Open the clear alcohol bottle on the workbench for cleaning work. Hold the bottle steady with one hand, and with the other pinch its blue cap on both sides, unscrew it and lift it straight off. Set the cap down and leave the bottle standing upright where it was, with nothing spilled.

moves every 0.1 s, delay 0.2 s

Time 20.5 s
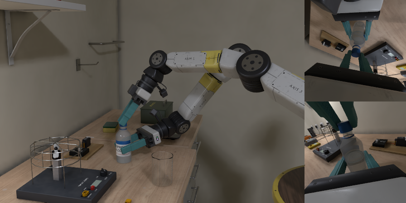C511 R469605555413526457456500590055e585521569 L471581556444582489518499402026e581526511

hold
hold
L501496498
L501492498501501500500
L501489498501502500500
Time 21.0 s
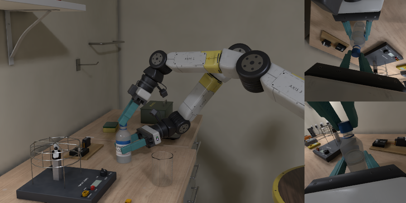C511 R469605555413526457456500590055e585521569 L471581556444582489518499402026e581527511

L502487498500502500500
L506486497500502500500
L511486495500502500500
L520488492500503500500
L529491488500504500500
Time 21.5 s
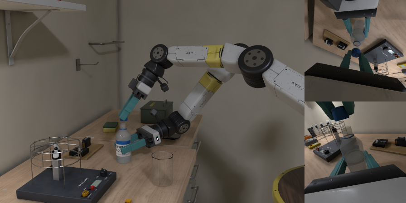C511 R469605554413526457456500590055e585521569 L472575556444582492515500401026e582523510

L537497485500505500500e543465499
L543504482500506500500
L544512482499506500500
L542518482499506500500
L539524484499506500500
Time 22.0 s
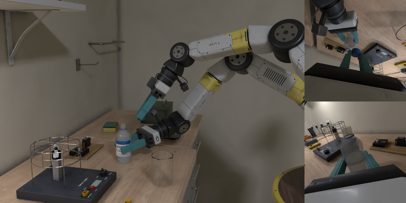C511 R469605554413525457456500590055e585522569 L491574549443582498505501400026e603503508

L536529485500506499500
L531534487500506499500
L526538489500506500500
L520542492500504500500
L514544494500503499500
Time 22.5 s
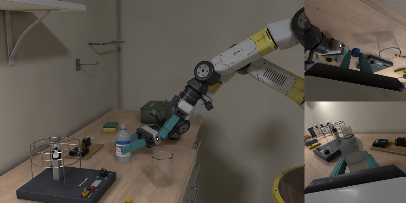C511 R469605554413526457456500590055e585522569 L510590541443582504492500400026e619493503

L508540496
L505533497500501500500
L503525498
L502517498
L501510499
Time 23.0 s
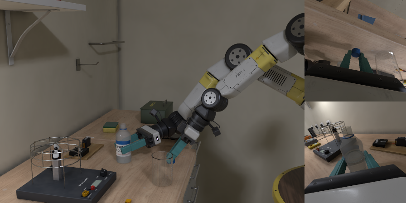C511 R469605554413526457456500590055e585522569 L515612539443582506488499401026e617498508

L501506499
hold
hold
hold
hold
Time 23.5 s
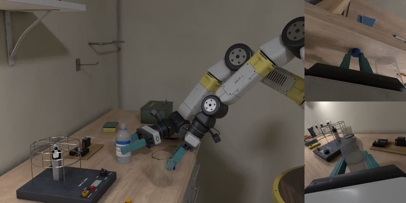C511 R469605554413526457456500590055e585522569 L515616539443582506488500401026e616501510

L500499500
L499499500
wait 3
R501499499500500500533 L501499499500500500529
hold
hold
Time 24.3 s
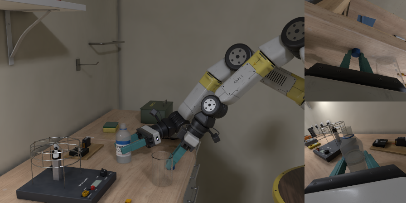C511 R469605554413526457456500590055e585522569 L515616539443582506488500401026e615501510

hold
hold
hold
hold
hold
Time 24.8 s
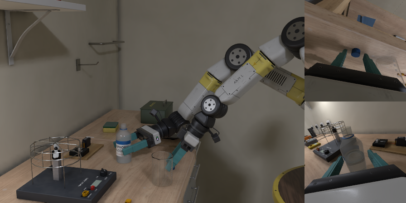C511 R469605554413526457456500590088e585522569 L515616539443582506488499401055e615501510

R506497502 L503493498
R517493507 L506481498
R530488513 L511468498
R539482519 L516457497
R544477521 L518451497
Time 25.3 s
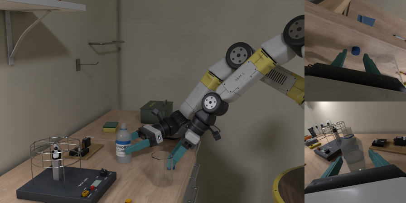C511 R472604556413526457456500590088e587520570 L516612539443582507488500401055e617499509

R544474520 L518449497
R539474518 L517453497
R533475516 L515459497
R526479512 L512468498
R518484507 L509476498
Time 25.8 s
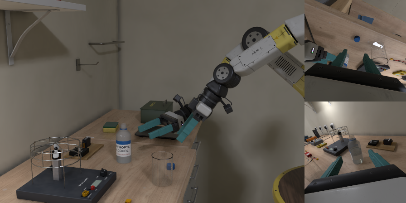C511 R495592567413526458456500590088e603505573 L525587538443582507488500401055e631486497

R511489504 L505485498
R505495501 L502494498
hold
hold
L501499499
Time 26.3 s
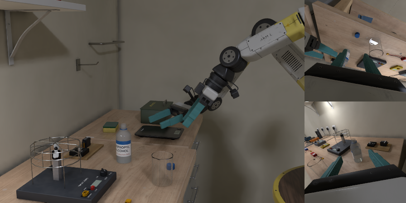C511 R503584571413526457456500590088e611499572 L529576538443582507488500401055e636482491

hold
hold
hold
hold
hold
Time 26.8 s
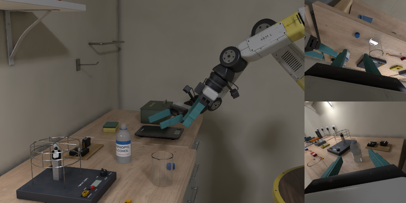C511 R503585572413526457456500590088e611499572 L529576538443582506488499401055e637483491

hold
hold
hold
hold
hold
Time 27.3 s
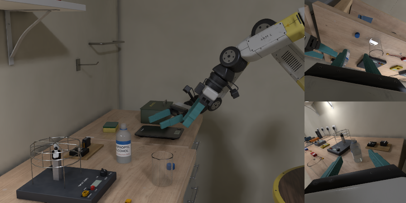C511 R503585572413526457456500590088e611499572 L529576538443582506488499401055e637483491

done
